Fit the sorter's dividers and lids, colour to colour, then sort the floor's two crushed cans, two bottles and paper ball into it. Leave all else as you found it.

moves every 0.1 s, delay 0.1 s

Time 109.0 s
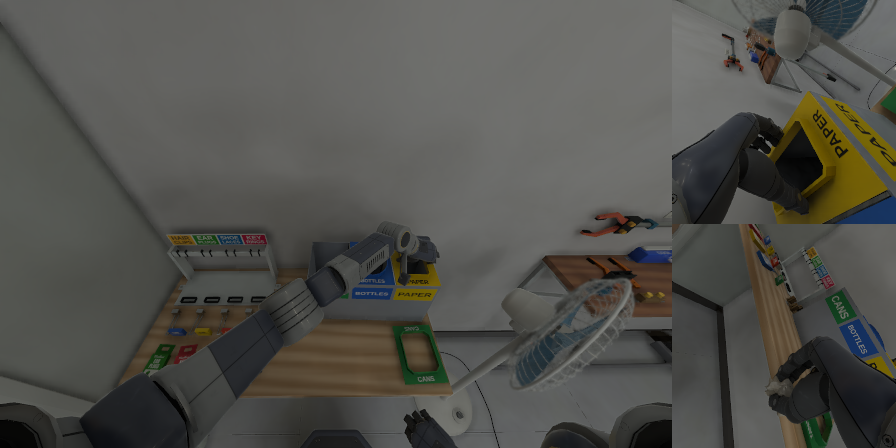C542 R553701269500590544422473556014t516527625i521555626m504557626r487551623l472551609e534615192 L566647368503589545400502504079t514505625i520412626m504412626r487417621l472410609e480597300 E500542

L499499499
hold
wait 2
Lt501484502
L499500498t500493502i500506500m500502500
L498502498500500501500t500501500i500499500m500499500
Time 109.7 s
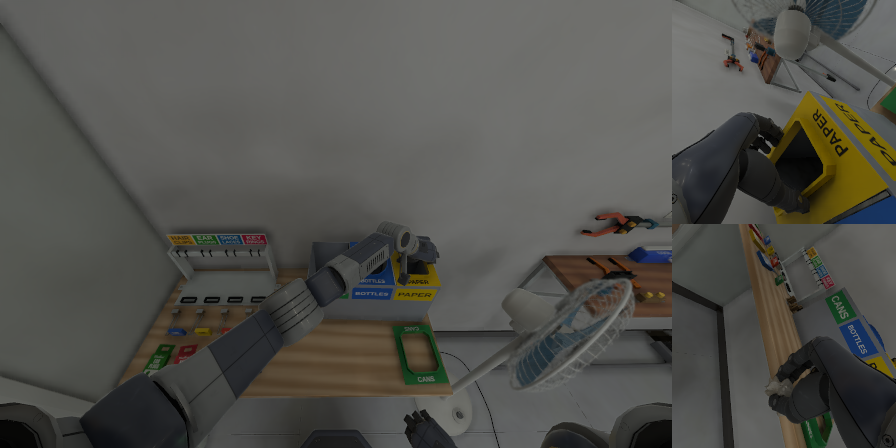C542 R553701269500590544422473556014t516527625i521555626m504557626r487551623l472551609e534615192 L566647368504589545400502505078t516505625i520413626m504412626r487417621l472410609e480597300 E500542

L497503499t500501500i500498500m500498500r500498500l500498499
Lt501501500i500497500m500497500r500496500l500497499
L498503499t501502499i500496500m500496500r500495500l500496498
Lt501507497i501487500m500487500r500487500l500490496
Lt500515493i502474494m500479497r500478498l500484492
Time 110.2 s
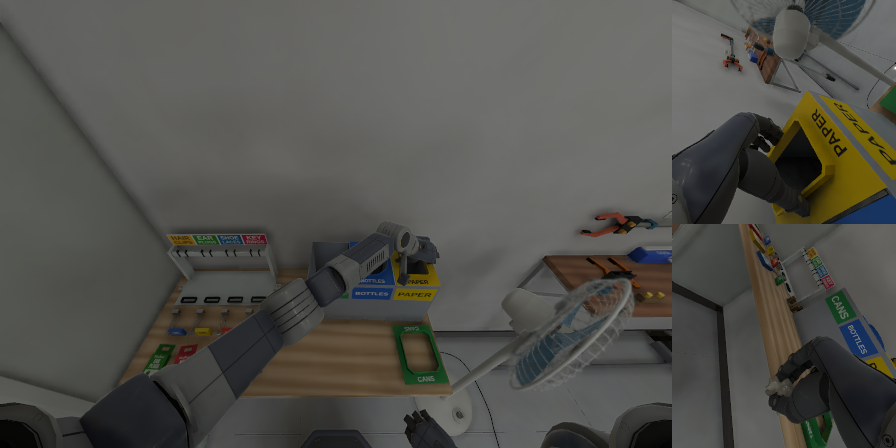C542 R553701269500590544422473556014t516527625i521555626m504557626r487551623l472551609e534615192 L566647369503589545400501505084t515508624i519410626m504409626r487413621l473409608e480597300 E500542

Lt497517492i502472490m500479494r501481497l499480489
Lt499510494i502478488r500483495
Lt500501499i501493495r500489496
Lt503498501i500501500l500496497
Li500504501
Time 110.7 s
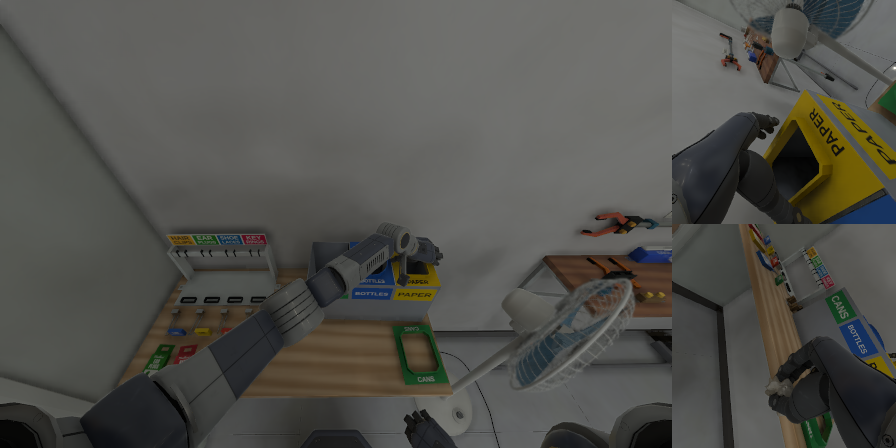C542 R553701269500590544422473556014t516527625i521555626m504557626r487551623l472551609e534615192 L566648368503590544400501505096t515524616i521380617m504385620r488386617l472390598e480597299 E500542

Li500502500
L499498499t499500500i500499498
Li500497497
L499498498i500496497
L499498498i500496497
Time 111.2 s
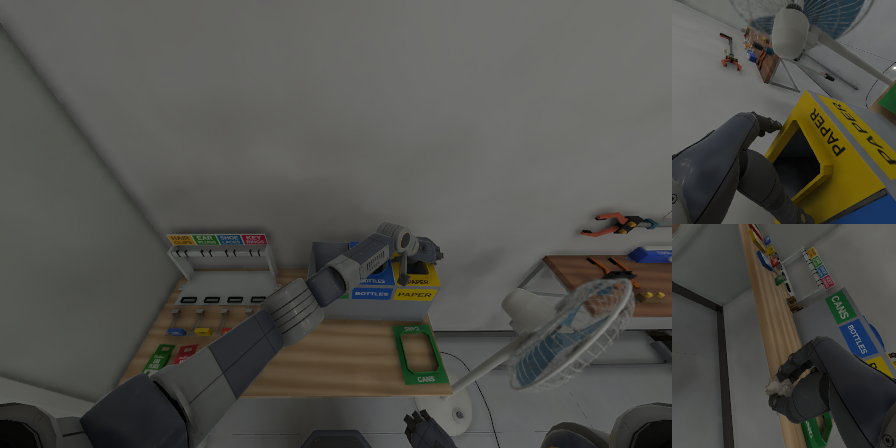C542 R553701269500590544422473556014t516527625i521555626m504557626r487551623l472551609e534615192 L566648368503590544400501505096t516522618i521388622m504384620r487383616l472387596e480597300 E500542

L498498499i500496497
L498491499i500496497
L499480498i500496497
L500475488500499500500i500496497
L500478472i500496497
